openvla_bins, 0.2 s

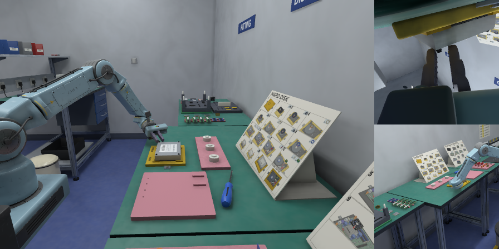R -132 69 992, 49 54 -68, 85 -16 50, 16. Base. Camera 1219, 0 -96 -29

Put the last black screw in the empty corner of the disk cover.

127 125 127 130 126 128 57 128 128 128
